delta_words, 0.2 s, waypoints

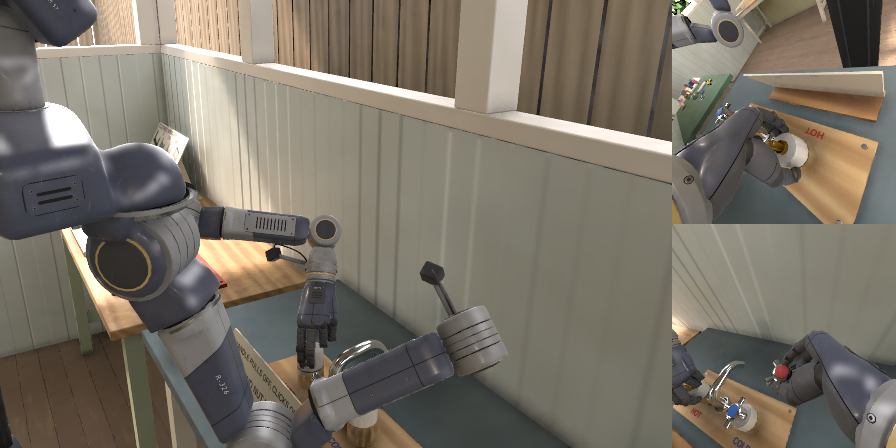R 159 520 823, -42 70 57, 80 0 59, 12, tips 14 28 124, 15 64 125, 6 45 62, -10 43 55, -22 42 51. L -52 656 1033, 0 100 1, 11 -1 99, 58, tips 16 -10 124, 24 -83 126, 6 -83 125, -10 -40 62, -21 -39 57. Base. Camera 740, 0 35 94, 100 0 0

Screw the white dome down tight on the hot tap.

R right 0 close 12t505538483i508463480m500500500r500500500l500500500 L away 1 ccw 8 open 1t500500500i500500500m499499500r500500502l501500502 B500500500
